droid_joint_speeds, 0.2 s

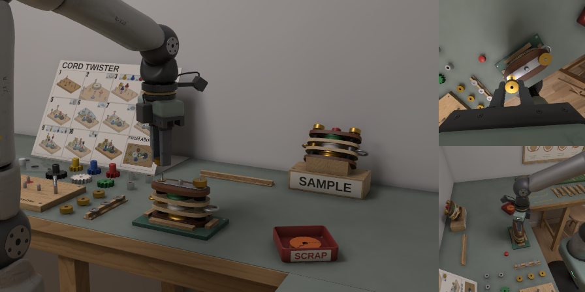R joints -2 -2 -14 116 0 65 -161, 401 -79 134, 1 0 -100, -51 -86 0, 26. Torso joints 362. Camera -512 -651 435, 87 42 -25, 44 -90 1

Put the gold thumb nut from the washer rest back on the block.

[0.01, 0.08, -0.01, 0.13, 0.02, -0.20, -0.07, 1.00, 0.000]
